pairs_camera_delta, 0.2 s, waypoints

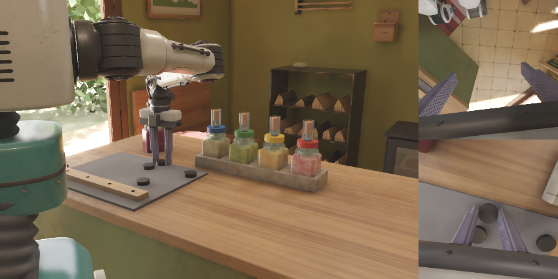R -153 67 1321, 0 96 27, 89 12 -45, 38. L -668 -80 849, 0 96 27, -94 9 -33, 128. Base. Camera 439, 0 -96 -27

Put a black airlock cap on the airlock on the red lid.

R: position x=+26 y=-54 z=-25 rotation rx=+0.4 ry=-0.1 rz=+0.1 grip=-6 | base forward=+0 left=+0 turn_left=+0.0
